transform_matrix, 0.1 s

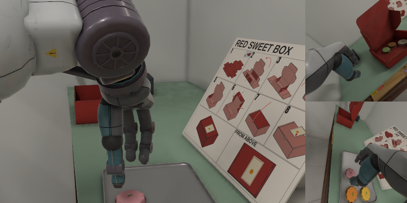R 701 -430 87, 1 2 -100, 49 87 2, 63, tips 21 16 153, 29 100 155, 6 100 154. L 649 409 173, 16 -3 -99, -96 22 -17, 24, tips 21 -36 153, 30 -80 154, 5 -80 154. Base. Camera 616 -917 318, 25 94 -25, 97 -25 0
right matrix: -0.871 0.490 0.013 0.701 0.491 0.871 0.018 -0.430 -0.003 0.022 -1.000 0.087; gripper: 0.063; thumb: 0.021 0.016 0.153; index: 0.029 0.100 0.155; middle: 0.006 0.100 0.154
left matrix: -0.219 -0.962 0.162 0.649 -0.976 0.216 -0.034 0.409 -0.002 -0.166 -0.986 0.173; gripper: 0.024; thumb: 0.021 -0.036 0.153; index: 0.030 -0.080 0.154; middle: 0.005 -0.080 0.154
base: 0.000 0.000 0.000

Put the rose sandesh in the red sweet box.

right matrix: -0.871 0.491 0.014 0.700 0.491 0.871 0.015 -0.430 -0.004 0.020 -1.000 0.078; gripper: 0.064; thumb: 0.022 0.016 0.153
left index: 0.030 -0.079 0.154
